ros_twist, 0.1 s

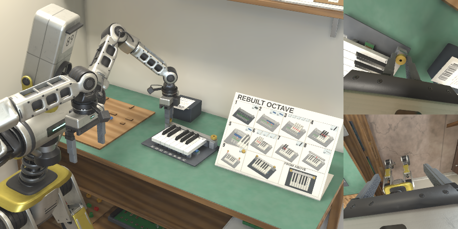R 322 -112 341, 0 0 -100, 0 -100 0, 110. L 152 616 64, 0 0 -100, -15 99 0, 25. Base. Camera 1093 -970 1033, -45 77 -46, 86 51 2

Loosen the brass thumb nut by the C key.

right_twist: {linear: {x: 0.000, y: 0.000, z: 0.000}, angular: {x: 0.00, y: 0.00, z: 0.00}}
right_gripper: {position: 0.110}
left_twist: {linear: {x: 0.000, y: 0.000, z: 0.000}, angular: {x: 0.00, y: 0.00, z: 0.00}}
left_gripper: {position: 0.000}
cmd_vel: {linear: {x: 0.000, y: 0.000}, angular: {z: 0.00}}
